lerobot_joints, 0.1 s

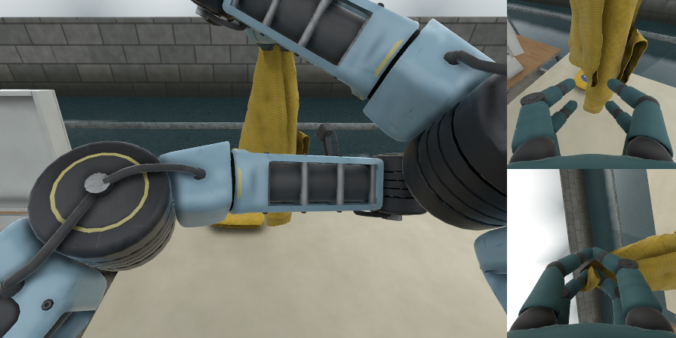R joints 125 -7 -89 43 -137 90 67, 659 -62 600, 85 -46 -26, -23 13 -96, 0, tips 19 -3 131, 19 6 133, -19 8 134, -19 -6 132. L joints 114 -20 -104 64 -119 100 15, 559 -87 342, 79 40 -47, 45 -89 0, 43, tips 19 29 131, 19 -30 131, -19 -30 131, -19 30 131. Torso joints 692. Base. Head 0 32. Camera 144 -1 615, 85 0 -53, 0 -100 0
{"right_j1.pos": 124.6, "right_j2.pos": -6.9, "right_j3.pos": -88.6, "right_j4.pos": 43.1, "right_j5.pos": -136.7, "right_j6.pos": 90.3, "right_j7.pos": 67.1, "right_grip.pos": 0, "right_thumb_x.pos": 19.1, "right_thumb_y.pos": -3.4, "right_thumb_z.pos": 130.7, "right_index_x.pos": 18.6, "right_index_y.pos": 5.8, "right_index_z.pos": 132.6, "right_middle_x.pos": -18.6, "right_middle_y.pos": 7.5, "right_middle_z.pos": 133.6, "right_ring_x.pos": -18.6, "right_ring_y.pos": -5.8, "right_ring_z.pos": 132.1, "left_j1.pos": 114.4, "left_j2.pos": -19.8, "left_j3.pos": -103.6, "left_j4.pos": 64.2, "left_j5.pos": -119.3, "left_j6.pos": 99.7, "left_j7.pos": 14.8, "left_grip.pos": 39, "left_thumb_x.pos": 19.0, "left_thumb_y.pos": 29.4, "left_thumb_z.pos": 131.4, "left_index_x.pos": 18.6, "left_index_y.pos": -29.9, "left_index_z.pos": 131.1, "left_middle_x.pos": -18.6, "left_middle_y.pos": -29.7, "left_middle_z.pos": 131.1, "left_ring_x.pos": -18.6, "left_ring_y.pos": 29.6, "left_ring_z.pos": 130.9, "t1.pos": 692.0, "forward.pos": 0.0, "left.pos": 0.0, "turn_left.pos": 0.0, "pan.pos": 0.0, "tilt.pos": 31.5}

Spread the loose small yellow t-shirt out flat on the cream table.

{"right_j1.pos": 124.6, "right_j2.pos": -6.9, "right_j3.pos": -88.6, "right_j4.pos": 43.0, "right_j5.pos": -136.7, "right_j6.pos": 90.3, "right_j7.pos": 67.1, "right_grip.pos": 0, "right_thumb_x.pos": 18.9, "right_thumb_y.pos": 18.3, "right_thumb_z.pos": 116.7, "right_index_x.pos": 18.6, "right_index_y.pos": -29.9, "right_index_z.pos": 106.7, "right_middle_x.pos": -18.6, "right_middle_y.pos": -30.7, "right_middle_z.pos": 107.0, "right_ring_x.pos": -18.6, "right_ring_y.pos": 29.9, "right_ring_z.pos": 106.9, "left_j1.pos": 114.0, "left_j2.pos": -19.0, "left_j3.pos": -104.2, "left_j4.pos": 63.3, "left_j5.pos": -119.7, "left_j6.pos": 98.3, "left_j7.pos": 13.7, "left_grip.pos": 39, "left_thumb_x.pos": 19.0, "left_thumb_y.pos": 29.6, "left_thumb_z.pos": 131.4, "left_index_x.pos": 18.6, "left_index_y.pos": -30.3, "left_index_z.pos": 131.1, "left_middle_x.pos": -18.6, "left_middle_y.pos": -29.6, "left_middle_z.pos": 130.9, "left_ring_x.pos": -18.6, "left_ring_y.pos": 29.9, "left_ring_z.pos": 130.9, "t1.pos": 692.0, "forward.pos": 0.0, "left.pos": 0.0, "turn_left.pos": 0.0, "pan.pos": 0.0, "tilt.pos": 31.6}
